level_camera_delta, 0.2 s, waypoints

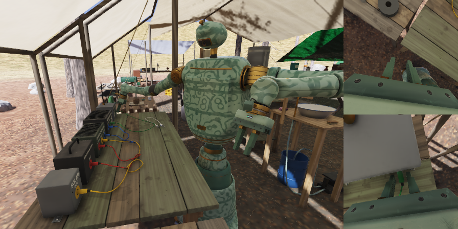R -480 393 1447, -37 93 -9, -18 3 98, 30. L 231 270 505, -34 92 -21, -52 0 85, 31. Base. Camera 447, 0 29 96, 100 1 0

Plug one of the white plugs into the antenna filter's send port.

R502497501500500500500 L500500500 B500500500
